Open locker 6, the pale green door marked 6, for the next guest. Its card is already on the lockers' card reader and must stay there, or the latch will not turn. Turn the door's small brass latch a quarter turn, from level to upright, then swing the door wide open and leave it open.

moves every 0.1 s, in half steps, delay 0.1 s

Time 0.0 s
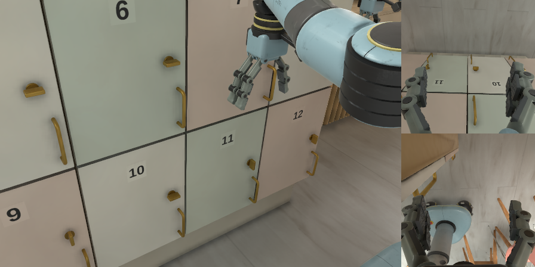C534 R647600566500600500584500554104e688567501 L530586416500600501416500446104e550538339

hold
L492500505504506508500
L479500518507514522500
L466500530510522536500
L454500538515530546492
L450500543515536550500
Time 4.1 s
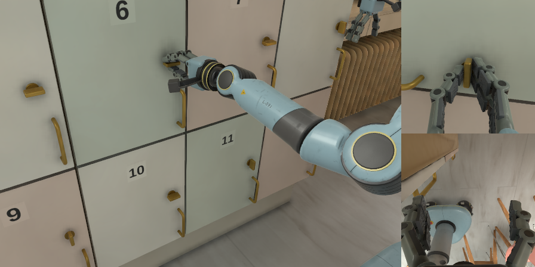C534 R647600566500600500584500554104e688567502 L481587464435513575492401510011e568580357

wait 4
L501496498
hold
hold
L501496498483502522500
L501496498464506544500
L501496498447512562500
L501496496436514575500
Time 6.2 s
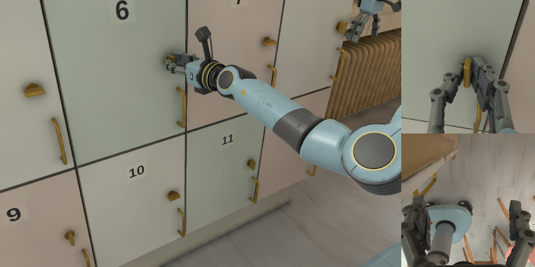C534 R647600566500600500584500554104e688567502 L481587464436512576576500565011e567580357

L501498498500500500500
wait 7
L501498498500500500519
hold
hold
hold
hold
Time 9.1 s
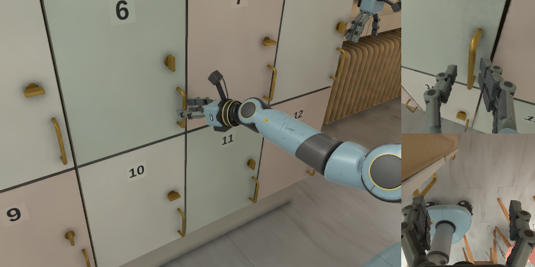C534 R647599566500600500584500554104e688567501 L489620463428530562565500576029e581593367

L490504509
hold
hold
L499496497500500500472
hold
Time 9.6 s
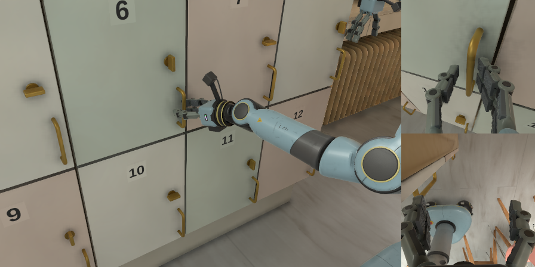C534 R647599566500600500584500554104e688567501 L488622465428530562565500576028e581593369

L500498500
hold
hold
hold
R501498498 L498498495
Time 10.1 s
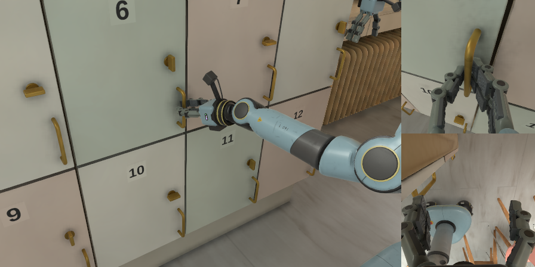C534 R647600566500600500584500554104e688567502 L488621466428530562565499576007e581593370

hold
hold
L502498484499496502500
L510500467497492501500
R501498498 L520500439495486502500
R500496496 L527500414495478502500
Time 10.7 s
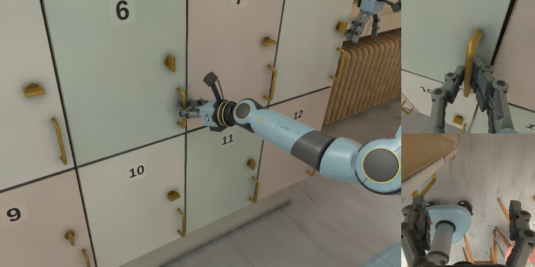C534 R647600566500600500584500554104e688567502 L489621462426530560562498578007e583593364

R499498497 L522500412499476504500
L516500416499476502500
R502500501 L512498415497476501500
L510498414497476501500
L507498413499476502500
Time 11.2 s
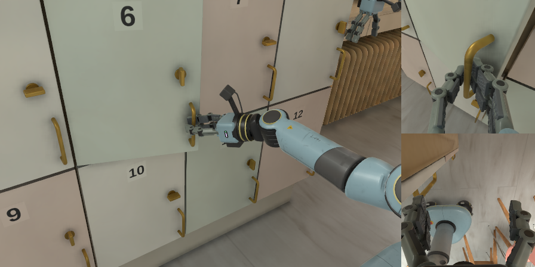C534 R647600566500600500584500554104e688567501 L494621438414530542544499590005e587590346

R502500501 L504498414499476502500
L501498423497478501500
L502498437497482501500
L503498452497486501500
L504498465498490499500
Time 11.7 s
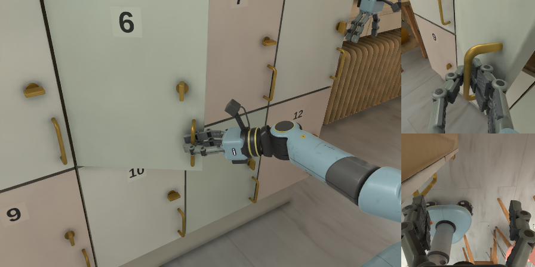C534 R647600566500600500584500554104e688567502 L493621419408528526527499596004e585584337

R503498499 L508498479498494499500
hold
L512498496
hold
L512498496498500499521
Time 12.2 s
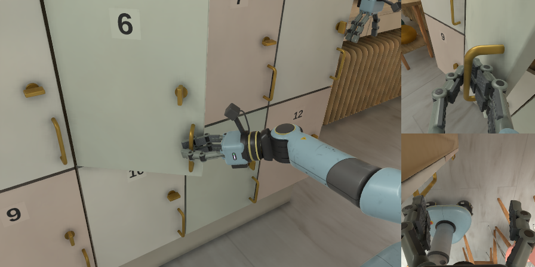C534 R647600566500600500584500554104e688567501 L492621416407528523524499597004e585583336

L511498493
L514498490
L521494491
L537488492
L561482497498494499500
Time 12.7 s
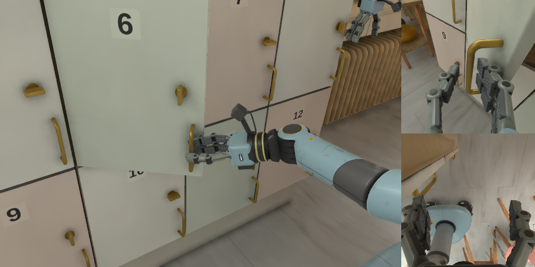C534 R647600566500600500584500554104e688567502 L498620414407529523524500597027e586582332

R501498498 L573480505498488499485
L556484514499478497500
L534490519500468496500
L519496524500466494500
L512500526500466494500
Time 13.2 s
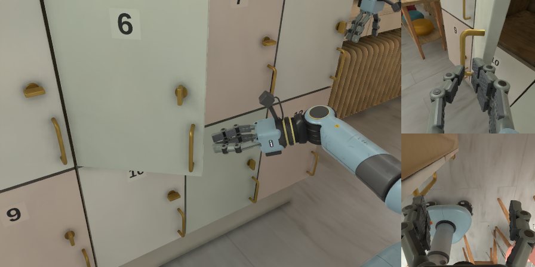C534 R647600566500600500584500554104e688567501 L511617418406533502502500600012e600595344

L507500526500466494500
L505500527502466494500
L500500528502466494500
L497502531502466494500
L493504531502466494500
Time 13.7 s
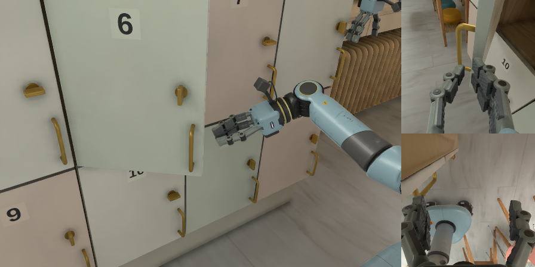C534 R647599565500600500584500554104e688567501 L511617426412538473471500596012e604602373

L490504533502466494500
L483504534502468494500
L475506538504468495500
L461512537504470495500
L448516532504474495500
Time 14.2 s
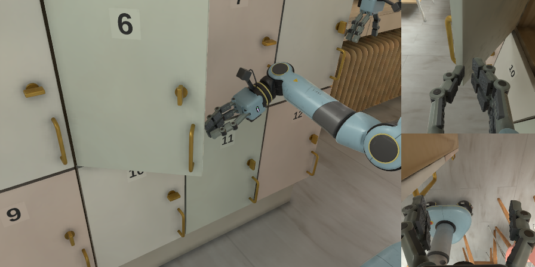C534 R647599566500600500584500554104e688567501 L505619436426543448443500582012e594596400

L446516508503484497500
L455516488
L474512484
hold
hold
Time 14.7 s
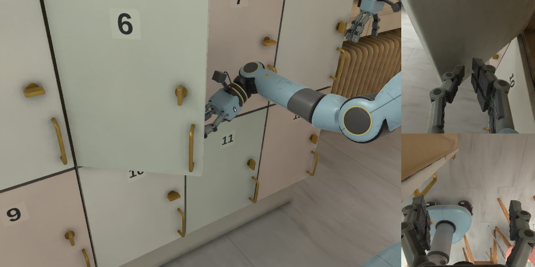C534 R647600565500600500584500554104e688567501 L496623436430545444437500578012e585590405

hold
hold
hold
L500498483
L501498462500502500500
L499498438500504500500
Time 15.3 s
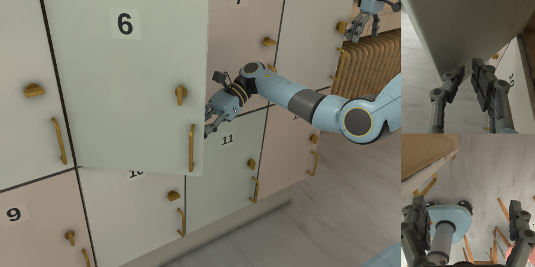C534 R647600566500600500584500554104e688567501 L496622433430545444437500578012e586592401

L496500419500504500500
L488498412500504500500
L483498413500504500500
L478498415498504499500
L474498416498504499500
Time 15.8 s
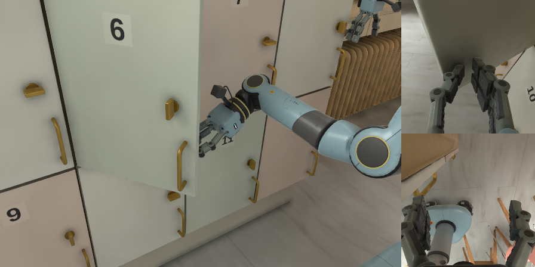C534 R647600566500600500584500554104e688567501 L493623411428545447441500581012e583594376

L468498418500504500500
L463498420500504500500
L457498425500504500500
L455498430
L453498436500502500500
